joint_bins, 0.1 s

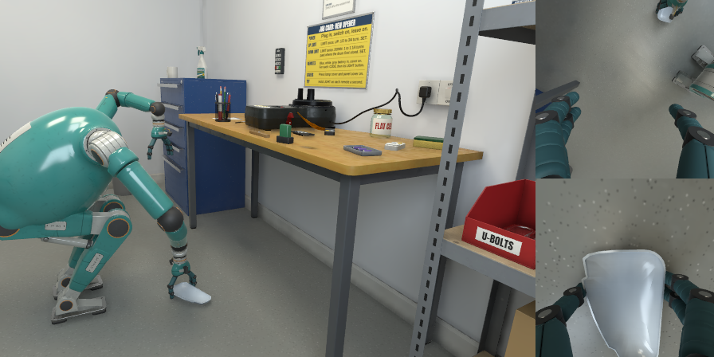R joints 75 42 -81 78 38 -51 54, 425 -157 20, 3 0 -100, 94 34 3, 94, tips 0 -57 146, 12 54 147, -12 54 147. L joints 23 123 37 129 115 -80 90, 451 262 572, 0 1 -100, -87 -50 -1, 124, tips 0 71 145, 12 -70 146, -12 -70 147. Torso joints 24. Base. Camera 42 -1562 936, 49 84 -26, 87 -50 3

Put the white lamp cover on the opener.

128 128 128 128 128 128 128 155 128 128 128 128 128 128 128 128 128 128 128 128 128 128 128 128 250 128 128 128 128 128 128 128 128 128 128 128 128 128
